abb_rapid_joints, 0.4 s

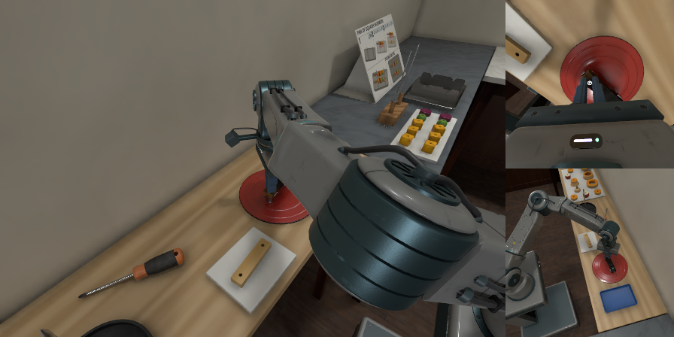R joints -45 65 -84 99 67 81 81, 578 -27 63, 0 1 -100, 74 -68 0, 10. Torso joints 482. Base. Camera 340 392 507, 44 -64 -63, -83 -55 -2
MoveAbsJ [-45.0,65.0,-83.8,99.4,66.6,80.8,81.5], vmax, fine, tool0;
g_MoveTo 9.8;
Set_torso [482.2];
Set_base [0.0,0.0,0.0];

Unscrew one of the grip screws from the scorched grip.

MoveAbsJ [-43.9,58.9,-77.5,99.4,60.4,74.9,30.1], vmax, fine, tool0;
g_MoveTo 0.0;
